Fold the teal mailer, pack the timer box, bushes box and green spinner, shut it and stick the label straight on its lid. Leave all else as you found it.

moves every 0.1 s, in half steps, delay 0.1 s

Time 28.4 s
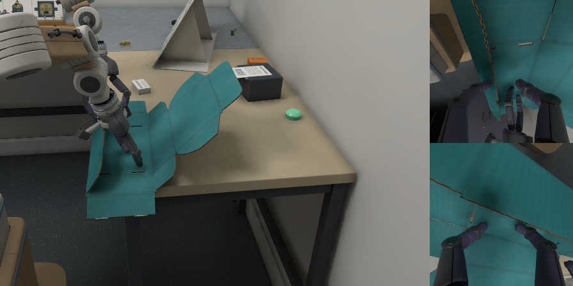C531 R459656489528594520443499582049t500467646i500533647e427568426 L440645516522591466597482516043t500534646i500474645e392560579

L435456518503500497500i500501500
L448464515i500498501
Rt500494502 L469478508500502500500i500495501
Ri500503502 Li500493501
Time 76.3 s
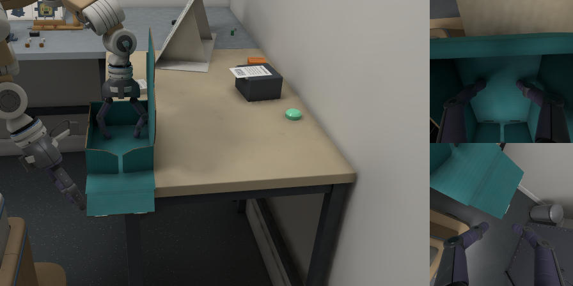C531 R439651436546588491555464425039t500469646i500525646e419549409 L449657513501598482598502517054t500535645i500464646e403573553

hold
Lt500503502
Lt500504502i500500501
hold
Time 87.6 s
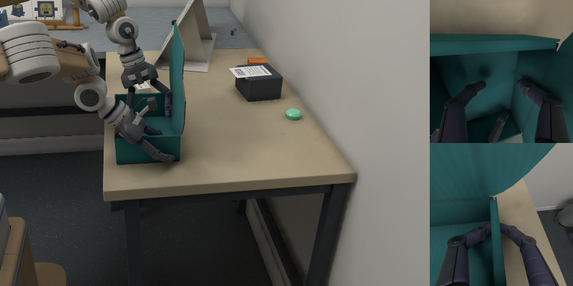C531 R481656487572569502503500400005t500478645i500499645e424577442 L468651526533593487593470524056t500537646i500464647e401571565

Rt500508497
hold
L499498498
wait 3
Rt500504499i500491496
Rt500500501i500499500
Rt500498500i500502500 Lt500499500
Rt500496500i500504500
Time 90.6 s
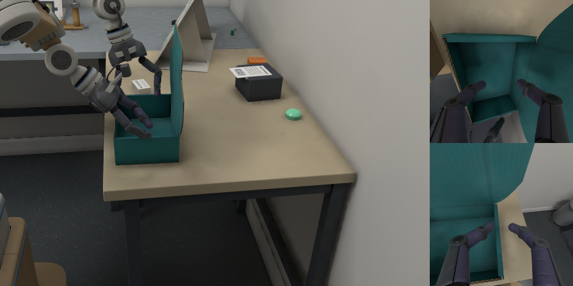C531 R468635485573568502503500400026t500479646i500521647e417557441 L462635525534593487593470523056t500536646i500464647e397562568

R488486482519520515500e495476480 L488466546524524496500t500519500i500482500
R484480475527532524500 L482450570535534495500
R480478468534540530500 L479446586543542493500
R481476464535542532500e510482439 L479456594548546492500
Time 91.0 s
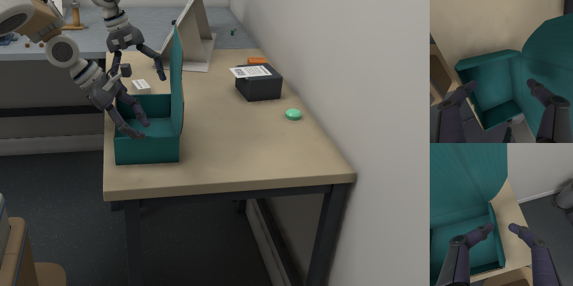C531 R467634482566575501489512401026t500479646i500521647e417553436 L460629534535594495594466504091t500555646i500447647e393556570

R481476464537542533500e505478435 L476470597552550493500
R480478466537542531500e506486431 L476486597552550493500
R479478463537542533500 L476500597552550493500
R479476463537542533500 L478516600552550493500
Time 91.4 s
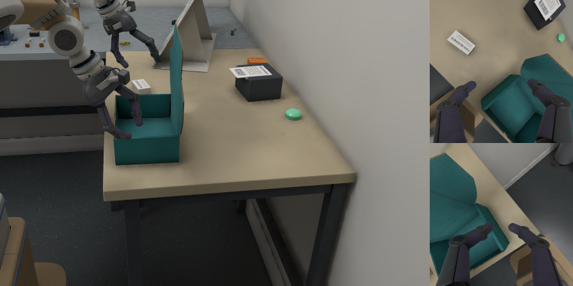C531 R462629474547588507452532418026t500479646i500521647e418549423 L455623557543589516583468455094t500556646i500445647e385548577

R479478463537542533500 L478528600550548492500
R481480464535542532500 L477544593546546491500e478536567
R481480464533540531500 L479554588543544493500e480558575
R482482468530536527500 L480556575539538494500e481566572
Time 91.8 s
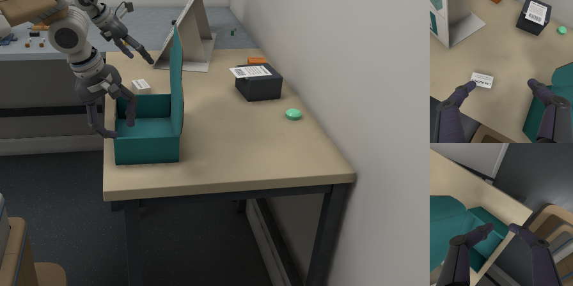C531 R457625467529594520423535447026t500479646i500521647e420551405 L451631578556578528559486421094t500556646i500445647e379550590

R486486476523526521500 L485544558531528494500e481560557
R491490485513516512500 L489524534519516497500e489542534
R495496495505506505500 Le496518514
hold
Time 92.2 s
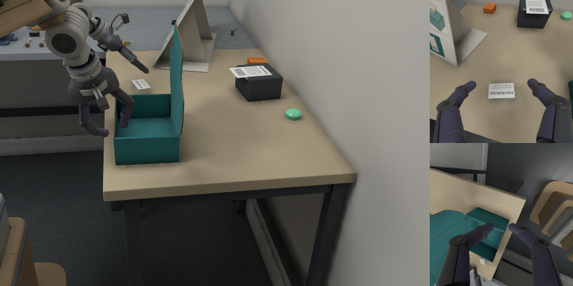C531 R455623463521593529411531466026t500479646i500521647e419554393 L449639589563571532544501410094t500556646i500445647e374562602

L499496498
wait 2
L499496498
R499498498 L501494498
hold
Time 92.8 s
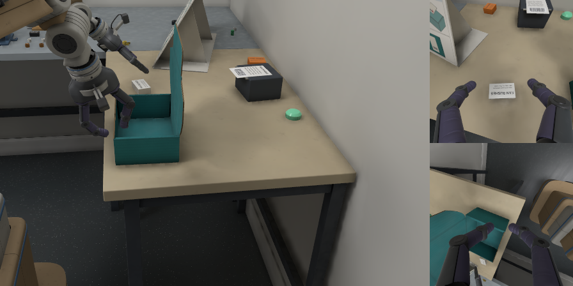C531 R455623463521593529411530466026t500479646i500521647e419554393 L449638589563571532545501410094t500556646i500445647e374562603

hold
hold
L497530497t500493500i500504500e511532507
L497562497e518558511
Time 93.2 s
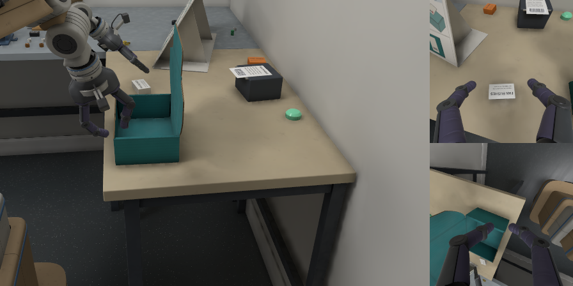C531 R455623463521593529411531466026t500479646i500521647e419554393 L450638589563571532545500410094t500556646i500445647e375562603

L498576499t500495500i500504500e519558507
L498570499t500502500i500501500e516548502
L496552499t500498500i500508500e510534501
L496530499t500501500i500503500e504522501
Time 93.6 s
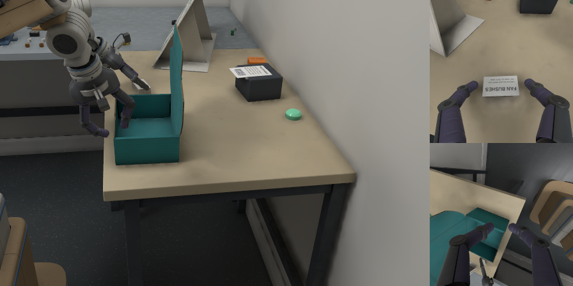C531 R455623463521593529411531466026t500479646i500521647e419554393 L449654589563571532545501411085t500551646i500449647e378573604

Lt500494500i500511500e504510499
L497502497t500499500i500498500
hold
Lt500502500
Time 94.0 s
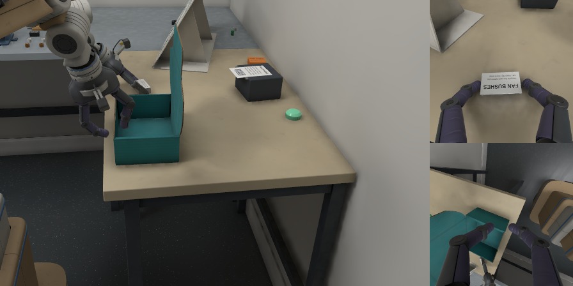C531 R455623463521593529411531466026t500479646i500521647e419554393 L449657589563571532545501411076t500548646i500455647e379575604

Lt500496500i500504500
Li500504500
Lt500495500i500504500
Lt500497500i500504500
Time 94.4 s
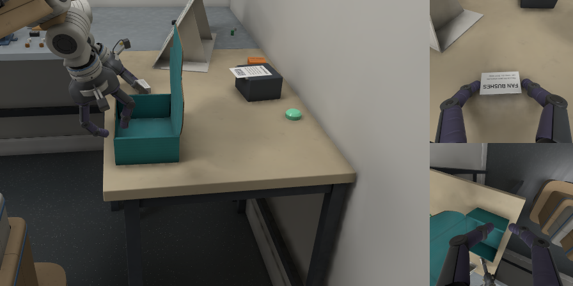C531 R455623463521593529411531466026t500479646i500521647e419554393 L449657589563571532545501410073t500545646i500455647e379575604

Li500504500
Lt500496500i500504500
Lt500496500i500505500
Lt500499500i500502500
Lt500495499i500509499
Lt500491499i500516498
Lt500489498i500518497
Lt500487498i500519497
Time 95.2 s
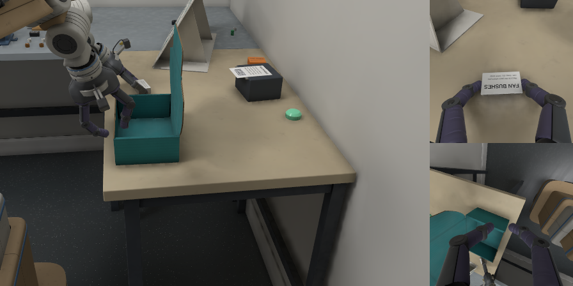C531 R455623463521593529411531466026t500479646i500521647e419554393 L449657589563571532545501410065t500542646i500460647e379575604

L498494499
L498482499
L499464498
L499436498
L498414499
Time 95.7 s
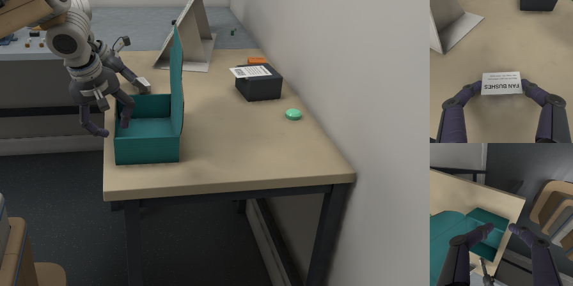C531 R455623463521593529411531466026t500479646i500521647e419554393 L449654589563571532544500410064t500541646i500460647e378573604

L498410499
L498426499500500500500
L498456499e493476494
Le500488494
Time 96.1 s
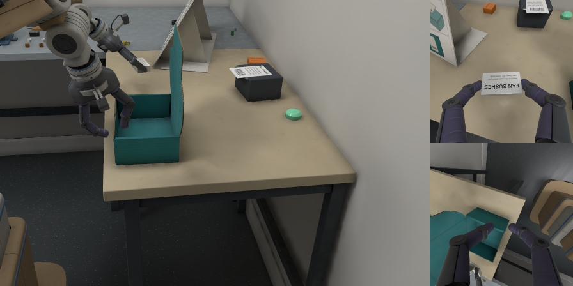C531 R455623463521593529411531466026t500479646i500521647e419554393 L449638589563571531544500410064t500541646i500460647e374565604

hold
hold
L497488470501504498500
L497478441501508498500
